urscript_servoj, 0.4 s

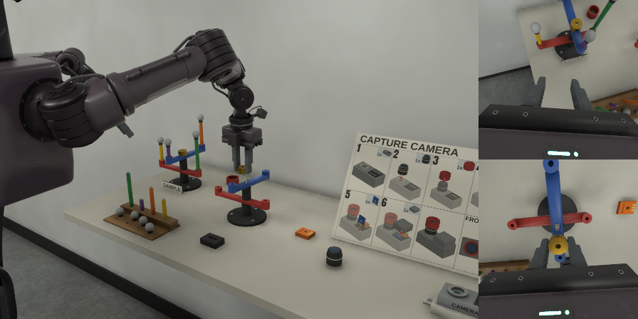R joints 111 26 -125 71 -71 25 -45, 596 -218 1016, 0 0 -100, -2 -100 0, 30. L joints 104 65 -100 116 -62 -10 -61, 544 221 1070, 50 -18 -85, -35 -94 0, 42. Torso joints 782. Base. Camera -416 -997 1483, 74 58 -33, 61 -79 -3
servoj([1.9310, 0.4485, -2.1881, 1.2449, -1.2362, 0.4441, -0.7822]) # right
rq_move(185) # right
servoj([1.8159, 1.1379, -1.7485, 2.0296, -1.0802, -0.1752, -1.0583]) # left
rq_move(158) # left
set_torso([0.782])
set_base([0.000, 0.000, 0.0000])

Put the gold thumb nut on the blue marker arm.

servoj([1.8900, 0.4031, -2.2034, 1.1537, -1.2192, 0.4635, -0.8132]) # right
rq_move(255) # right
servoj([1.8162, 1.1379, -1.7483, 2.0306, -1.0806, -0.1756, -1.0576]) # left
set_base([0.000, 0.000, 0.0002])
